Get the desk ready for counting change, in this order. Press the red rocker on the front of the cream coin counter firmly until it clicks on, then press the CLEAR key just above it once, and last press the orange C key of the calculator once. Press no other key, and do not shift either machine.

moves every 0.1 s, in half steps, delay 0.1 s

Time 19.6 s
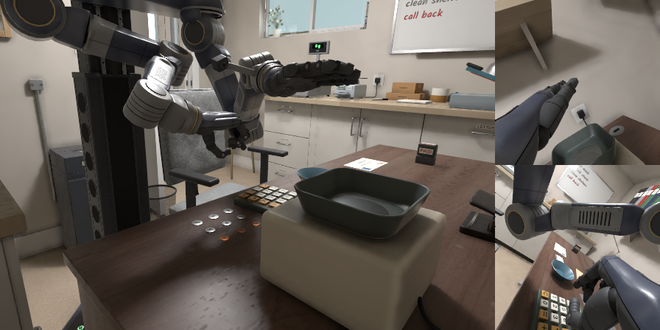C516 R496543424541585532567448553029t518526618i517582629m505558611r489541595l479537578e453494462 L523517368511574434457563565030t556396574i527355595m505347602r482355597l460376584e502540484

Rt498473500i502518496m499535507r499551516l494562514
Ri502508498m500517500r500524500l498540495
Rt500496499r500512498l501515494
Rl501506497
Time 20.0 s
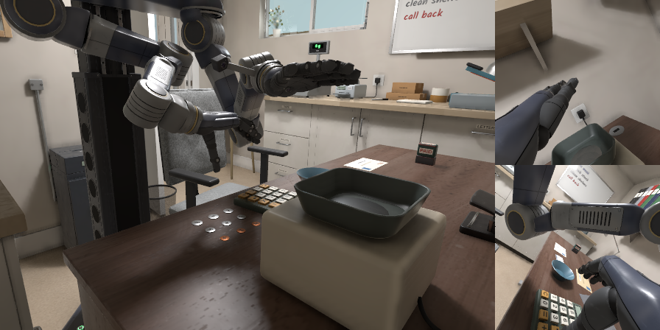C516 R496543424541585532567448553096t515489623i520605625m504605626r488600623l472600605e453494462 L523517368511574434457563565030t556396574i527355595m505347602r482355597l460376584e502540484

Ri501501500r500505499
hold
hold
hold
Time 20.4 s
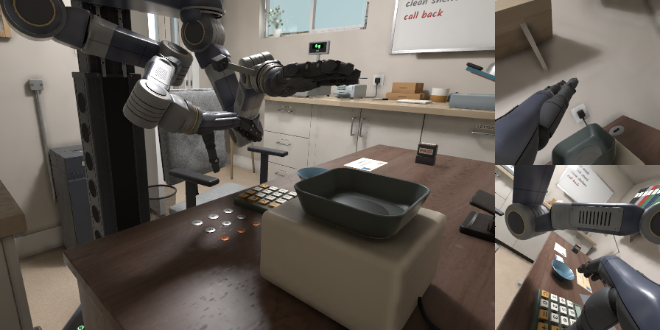C516 R496543424541585532567448553096t515488623i521605624m504606625r488607622l472603603e453494462 L523517368511574434457563565030t556396574i527355595m505347602r482355597l460376584e502540484

hold
hold
hold
hold
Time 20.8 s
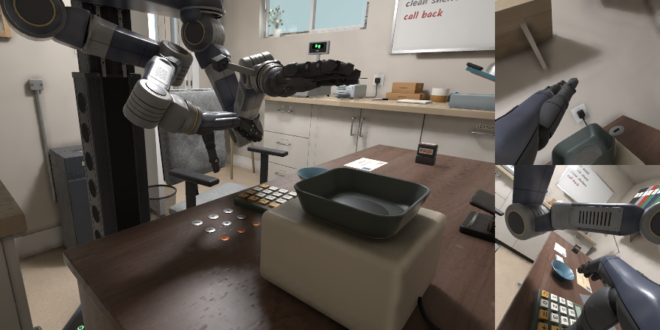C516 R496543424541585532567448553096t515488623i521605625m504606625r488607622l472603603e453494462 L523517368511574434457563565030t556396574i527355595m505347602r482355597l460376584e502540484

done
